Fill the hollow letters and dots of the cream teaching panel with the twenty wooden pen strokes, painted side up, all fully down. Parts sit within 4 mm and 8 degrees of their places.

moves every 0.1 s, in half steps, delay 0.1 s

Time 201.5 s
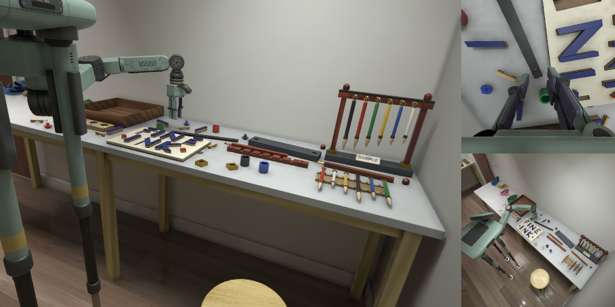C521 R439586591501600500445500417034e354537565

R441500592502512502500
R441502590502512500500
R444504587500510500500
R447512581500510500500
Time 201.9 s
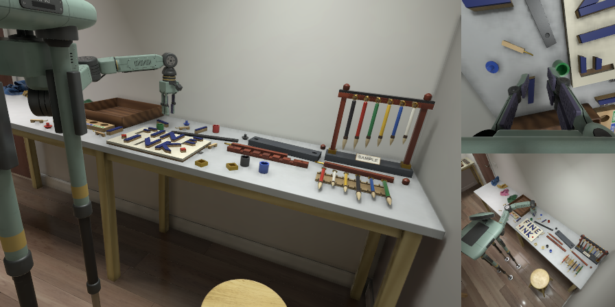C521 R426587610500600500438500422034e350538564

R462526558502508500500
R479540533
R493536513502502500500
R499526504
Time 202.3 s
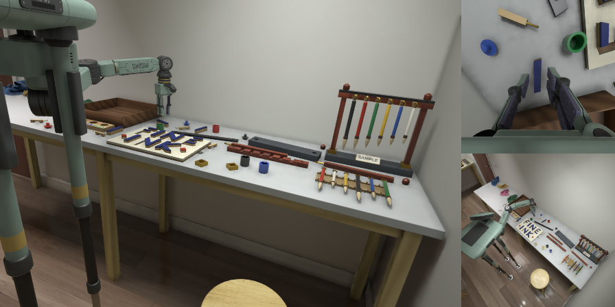C521 R419592621500600500434500425034e349541565

R500514500
R500508500
R500504500
hold
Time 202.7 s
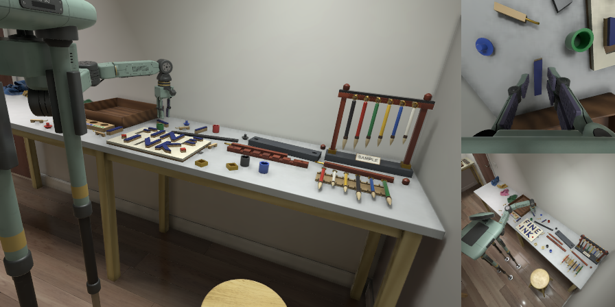C521 R419595621500600500434500425034e349543565

hold
R500500500
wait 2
R500512500
R500522500
R500532502
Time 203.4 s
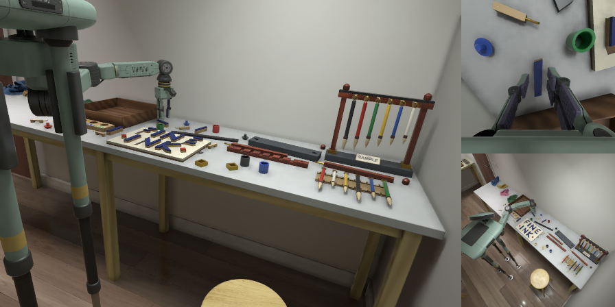C521 R419597621500600500434500425034e349543565

R500534502
R500532500
R500522500
R500512500
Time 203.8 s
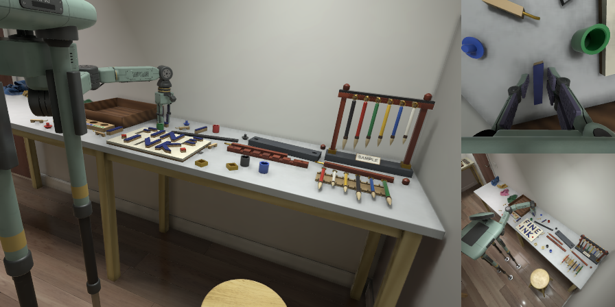C521 R419604621500600500434500425034e349547565

hold
hold
R500500500500500500466
hold
hold
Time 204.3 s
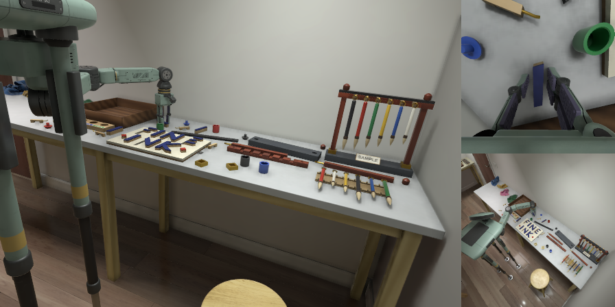C521 R419605621500600500434500425034e348547565

hold
hold
hold
hold
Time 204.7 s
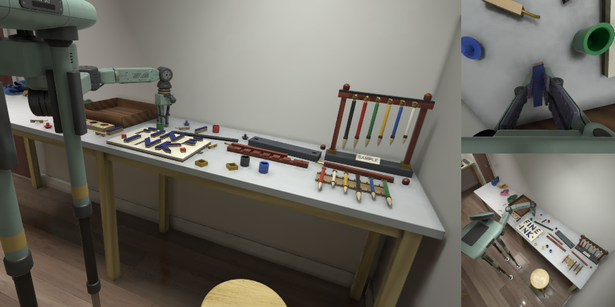C521 R419605621500600500434500425018e348547565

hold
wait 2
R498488500
R500470500
R500444498500506500500
